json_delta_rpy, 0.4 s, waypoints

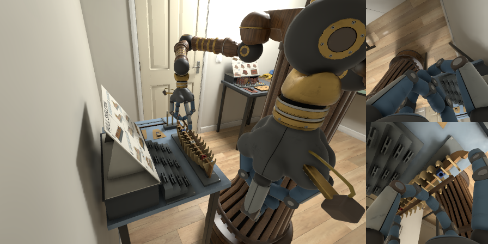R 463 -241 182, 0 15 -99, -100 7 1, 0, tips 0 -8 164, 117 0 177, 0 10 164, -117 0 177. L 582 412 357, -1 0 -100, 94 35 -1, 3, tips 0 16 165, -25 0 113, -1 -7 177, 15 0 151. Base. Camera 812 545 645, -36 -80 -49, -92 39 4

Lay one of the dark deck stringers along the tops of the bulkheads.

{"right": {"position": {"x": -0.7, "y": -1.2, "z": -58.5}, "rotation": {"roll": 0.4, "pitch": -0.7, "yaw": 4.3}, "thumb": {"thumb_x": 0.0, "thumb_y": 11.6, "thumb_z": -10.5}, "index": {"index_x": 0.5, "index_y": 0.0, "index_z": -0.5}, "middle": {"middle_x": 0.0, "middle_y": -18.4, "middle_z": -15.5}, "ring": {"ring_x": -0.5, "ring_y": 0.0, "ring_z": -0.5}}, "left": {"position": {"x": -0.9, "y": -0.9, "z": 0.3}, "thumb": {"thumb_x": 0.0, "thumb_y": 1.0, "thumb_z": 1.0}, "index": {"index_x": -1.1, "index_y": -0.1, "index_z": 0.5}, "middle": {"middle_x": 0.1, "middle_y": -0.7, "middle_z": -0.7}, "ring": {"ring_x": 2.4, "ring_y": 0.0, "ring_z": -2.3}}}
